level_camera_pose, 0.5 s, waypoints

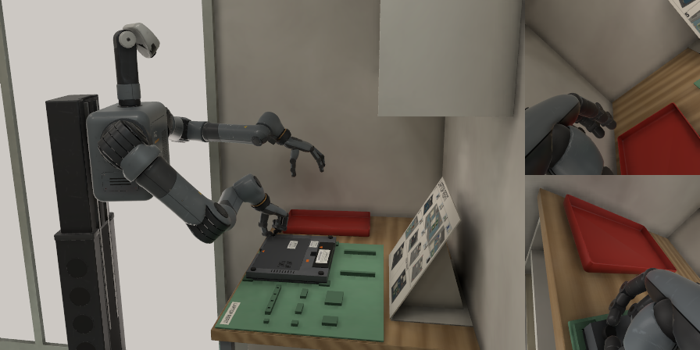R 23 634 1783, 0 100 2, 84 -1 55, 4, tips 17 31 107, 25 57 109, 6 45 64, -14 43 57. L 151 449 1956, 19 98 6, -98 19 3, 85, tips 17 4 124, 28 -97 125, 6 -98 125, -17 -97 121. Base. Camera 666, -1 23 97, 100 3 0
R506659696500600502584499555004t500500500i500500500m500500500r500500500 L538612739519598506402519503085t500500500i500500500m500500500r500500500 B500500500

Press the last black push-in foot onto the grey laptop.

R506659696500600501584500554000t504522489i498481487 L538613740519598506402518503085t501500500i500499500r499499500
